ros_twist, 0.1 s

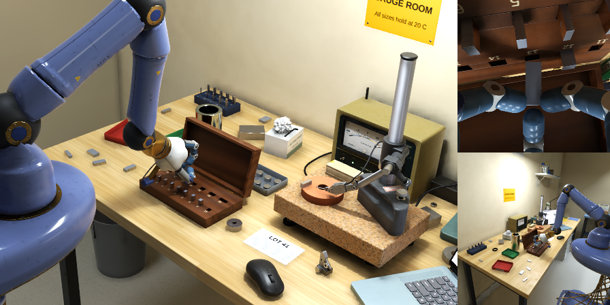R 553 37 68, 73 12 -67, 33 79 51, 9, tips 0 -15 133, 13 7 133, -6 4 129. Base. Camera -467 -1067 942, 64 60 -48, 70 -71 3

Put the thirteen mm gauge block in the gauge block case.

twist: {linear: {x: -0.001, y: 0.011, z: -0.016}, angular: {x: 0.15, y: 0.12, z: 0.00}}
gripper: {position: 0.000}
thumb: {thumb_x: 0.000, thumb_y: 0.000, thumb_z: 0.000}
index: {index_x: 0.000, index_y: 0.000, index_z: 0.000}
middle: {middle_x: 0.000, middle_y: 0.000, middle_z: 0.000}
cmd_vel: {linear: {x: 0.000, y: 0.000}, angular: {z: 0.00}}
